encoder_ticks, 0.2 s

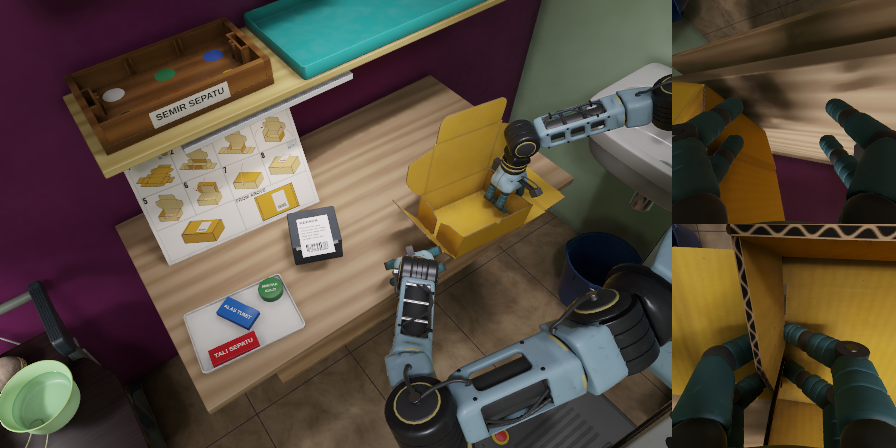R joints 80 27 -104 82 84 -70 -33, 498 -104 777, 0 1 -100, -1 100 1, 0, tips 17 -7 131, 19 5 129, -19 4 129, -19 -9 130. L joints 42 79 -67 122 66 -35 -64, 457 224 833, 47 -42 -77, 41 88 -23, 68, tips 19 42 131, 19 -42 131, -19 -46 130, -19 42 131. Torso joints 659. Base. Camera -1 688 1786, 54 -32 -78, -56 -82 -5
2964,2352,866,2984,3003,1246,1675,0,17,-7,131,19,5,129,-19,4,129,-19,-9,130,2521,2945,1287,3440,2800,1648,1320,68,19,42,131,19,-42,131,-19,-46,130,-19,42,131,659,0,0,2048

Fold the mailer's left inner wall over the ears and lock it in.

2949,2344,856,2969,2994,1260,1669,0,19,7,123,19,-14,120,-19,-14,118,-19,14,118,2610,2817,1323,3294,3119,1463,1183,68,19,42,131,19,-42,131,-19,-44,130,-19,41,131,658,0,0,2048
